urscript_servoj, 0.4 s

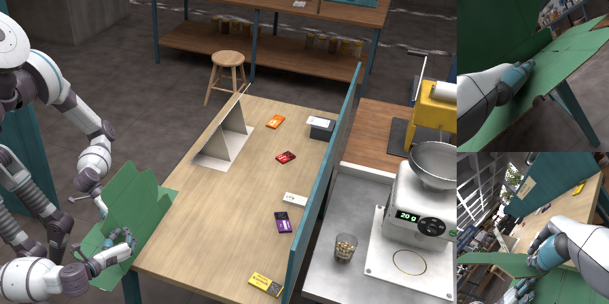R joints 45 35 -12 93 111 -70 15, 667 -165 925, -42 89 -18, 91 42 -7, 3, tips 22 46 154, 29 70 155, 6 70 154. L joints 36 32 -56 127 -18 -68 55, 531 -11 728, 32 -8 -95, -92 22 -33, 35, tips 73 -128 92, 38 -176 120, 6 -190 125. Torso joints 441. Base. Camera 1396 -1086 2135, -27 75 -60, 93 36 3
servoj([0.7806, 0.6127, -0.2023, 1.6269, 1.9366, -1.2206, 0.2683]) # right
rq_move(248) # right
set_thumb([0.022, 0.046, 0.154]) # right
set_index([0.029, 0.070, 0.155]) # right
set_middle([0.006, 0.070, 0.154]) # right
servoj([0.6365, 0.5635, -0.9793, 2.2157, -0.3141, -1.1819, 0.9614]) # left
rq_move(180) # left
set_thumb([0.073, -0.128, 0.092]) # left
set_index([0.038, -0.176, 0.120]) # left
set_middle([0.006, -0.190, 0.125]) # left
set_torso([0.441])
set_base([0.000, 0.000, 0.0000])

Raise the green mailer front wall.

servoj([0.9663, 0.5394, -0.2597, 1.3920, 1.9104, -1.2792, 0.2183]) # right
rq_move(246) # right
set_thumb([0.021, 0.046, 0.153]) # right
set_index([0.029, 0.070, 0.154]) # right
set_middle([0.006, 0.070, 0.155]) # right
servoj([0.6541, 0.5605, -0.9796, 2.2053, -0.2413, -1.2150, 0.9357]) # left
rq_move(213) # left
set_index([0.037, -0.172, 0.125]) # left
set_middle([0.008, -0.174, 0.140]) # left
set_base([0.000, 0.000, -0.0006])
